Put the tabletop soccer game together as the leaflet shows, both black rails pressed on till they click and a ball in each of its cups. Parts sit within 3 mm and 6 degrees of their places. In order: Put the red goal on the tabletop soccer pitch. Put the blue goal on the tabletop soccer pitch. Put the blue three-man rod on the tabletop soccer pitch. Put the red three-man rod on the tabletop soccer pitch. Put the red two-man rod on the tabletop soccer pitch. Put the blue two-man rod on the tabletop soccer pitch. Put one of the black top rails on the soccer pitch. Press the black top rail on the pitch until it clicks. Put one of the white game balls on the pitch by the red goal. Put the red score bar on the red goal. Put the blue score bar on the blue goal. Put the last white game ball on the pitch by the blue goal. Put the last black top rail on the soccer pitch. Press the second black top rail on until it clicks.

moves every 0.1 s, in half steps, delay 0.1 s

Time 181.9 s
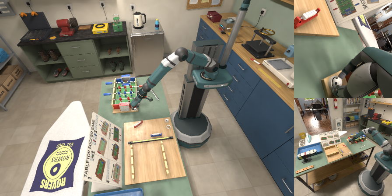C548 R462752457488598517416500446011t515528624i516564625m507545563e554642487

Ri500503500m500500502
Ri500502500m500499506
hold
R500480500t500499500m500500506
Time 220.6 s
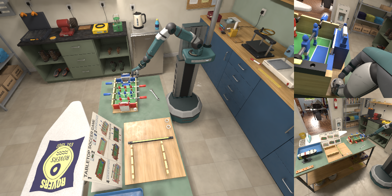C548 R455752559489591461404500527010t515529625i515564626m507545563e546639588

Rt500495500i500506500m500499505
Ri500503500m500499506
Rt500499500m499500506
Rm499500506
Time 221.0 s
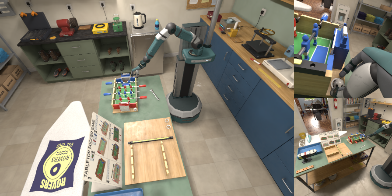C548 R455752559489591461404500527017t515525625i515569626m507544568e546639588

Rm500500505
R500494500m500499503
R500464500m500500502
R500428500
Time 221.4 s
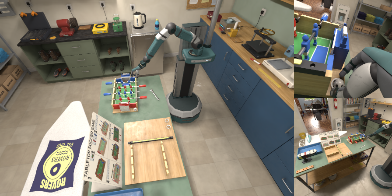C548 R455751559489591461404500527016t515525625i515569626m506543573e547637588

R500406500
R500410500
R500444500
R502478499
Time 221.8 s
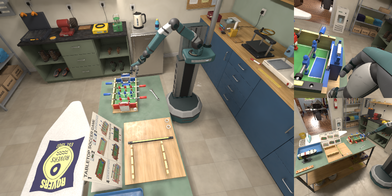C548 R455733559489591461404500527016t515525625i515569626m506543574e554628590

hold
hold
R508484487501496502500t500502500i500498500
R517470469504490502500t500506499i500495499
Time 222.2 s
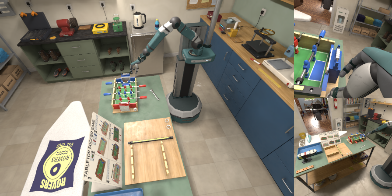C548 R456732559489591461404500527016t515525625i515569626m506543574e555627589

R531472440508480504500t500504500i500496500
R546490418511472505500t500505499i500496499
R553502403512468507500t500499500i500501500
R553506401512466507500t500499500i499500500
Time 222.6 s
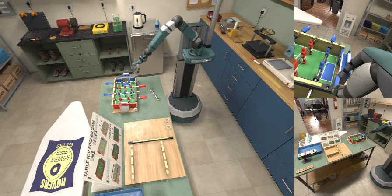C548 R463728546492593464401496512009t515530624i515564625m506543574e560624584

R554506398512466507500
R555504397512466507500
R555504397510466508500
R557504398510468508500
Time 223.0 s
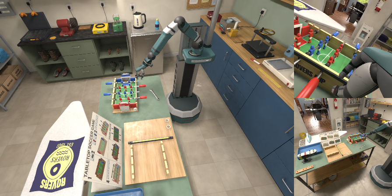C548 R474730526495596471401491487010t515529624i515565625m506544574e563624577

R557506398510468508500
R557506398508468509500
R558506397508466509500
R559506399508466509500
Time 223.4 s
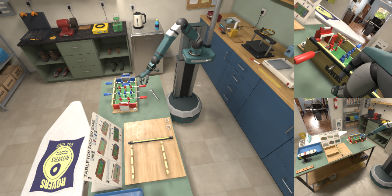C548 R485731507495597477408487464010t515529624i515565625m506544574e567625568

R558504400510468510500
R557504398508468512500
R559506399508468512500
R559506399508468512500
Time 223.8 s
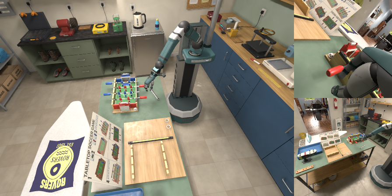C548 R497732484492598482422483440010t515529624i515565625m506544574e570628560

R558506400507470510500
R558506400507470510500
R559506402506470513500
R559506402506470513500
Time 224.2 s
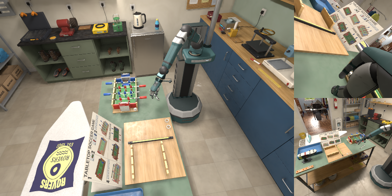C548 R507733467489598486436482425010t515529624i515565625m506544574e573633551

R559506402505470514500
R557506403505472514500
R552504413503474512500
R544502429504480509500
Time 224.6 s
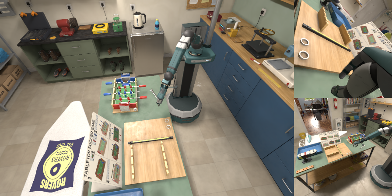C548 R519735445482598487457480412010t515529624i515565625m506544574e577641542

R527502458502488506500
hold
hold
R502498499
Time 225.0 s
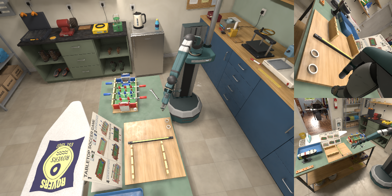C548 R522735440480597487462480410010t515529624i515565625m506544574e578643540

R502500499
B508500500
B521500500
B536500501
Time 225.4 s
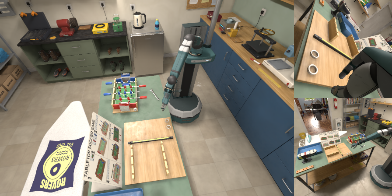C548 R522734439480597486462479410010t515529624i515565625m506544574e579643536

B548500501
B558500501
B563500501
B563500501
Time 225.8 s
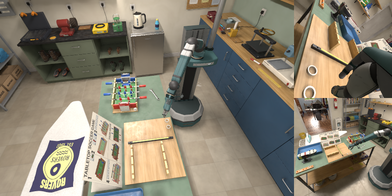C548 R524735418480597486462480410010t515529624i515565625m506544574e581643514

B559500501
B551500501
B539500501
B525500500
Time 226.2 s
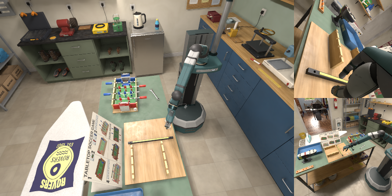C548 R527735394480597487463480409010t515529624i515565625m506544574e583643493

B510500498
B501500487
B498500469
R498498501 B500500450
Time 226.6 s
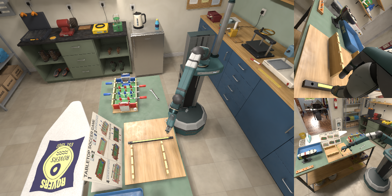C548 R523735393480597487461480410010t515529624i515565625m506544574e580643492

R497502499 B500500439
B500500436
B500500439
R500498500 B500500450
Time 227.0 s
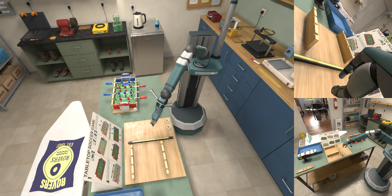C548 R495735411478597491446480418010t515529624i515565625m506544574e567643500

B500500468
R502500499
R504500499
R503500498
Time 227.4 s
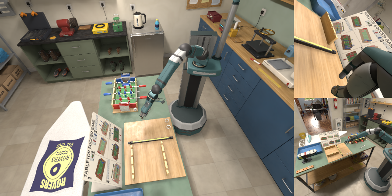C548 R483735421478597492440480423010t515529624i515565625m506544574e563643503

hold
hold
R507508476506488508500
R517516450512474518500
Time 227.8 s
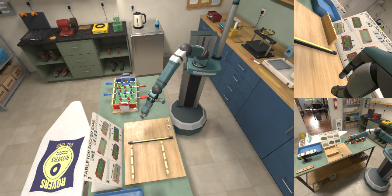C548 R483735421477597492441480422010t515529624i515565625m506544574e563644502

R526526429518462526500
R530528419520456533500
R532530415521454534500
R532532413519456535500
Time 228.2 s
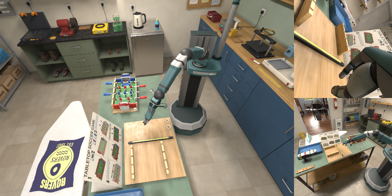C548 R488740406460592496468482407010t515529624i515565625m506544574e565654494

R532532413519456535500
R533532414518456536500
R530528424516462535500
R525524437513468530500
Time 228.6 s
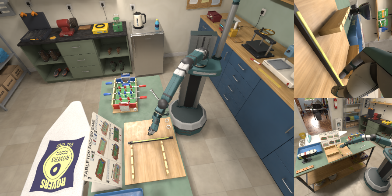C548 R494747387438578492505494400010t515529624i515565625m506544574e568669486

R515514461507482517500
hold
hold
R503498501498500501500
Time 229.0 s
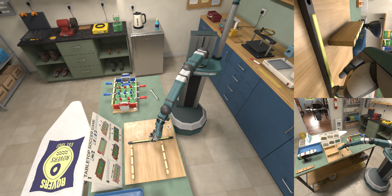C548 R495748382433574490513498401010t515529624i515565625m506544574e569675484

hold
hold
hold
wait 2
R497500499
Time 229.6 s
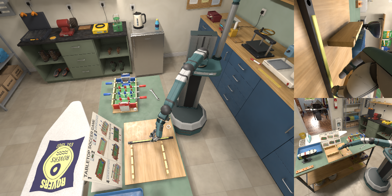C548 R495748382433573489513497401010t515529624i515565625m506544574e569675484

hold
hold
hold
R501514502
R501528502
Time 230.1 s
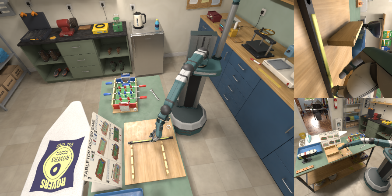C548 R495748382433573489513497401010t515529624i515565625m506544574e569676484

R501534502
R500526500
R502512499
hold
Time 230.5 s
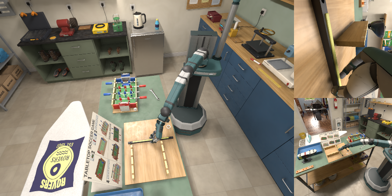C548 R495754382433573489513497401010t515529624i515565625m506544574e569680484

hold
R500502500
Rt501505500i501495500
hold
Rt501505500i501495500
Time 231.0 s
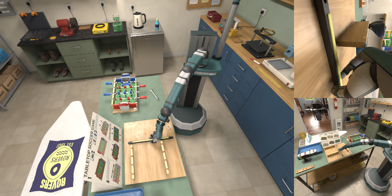C548 R495754382433573489513497401007t514531625i516562626m506544574e569680484

Rt501506500i501495500
Rt501506500i500497500
Rt501504500i499500500
Rt501505498i500495498
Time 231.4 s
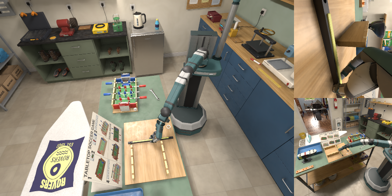C548 R495754382433573489513497401003t514533625i515560626m506544574e569680484

Rt502508497i502491497m500500497
R500498500t502509497
R500486500t501508498i501493498m500500497
R502468499t501506498m500500497
R500446500t500504499i500496499m500500497
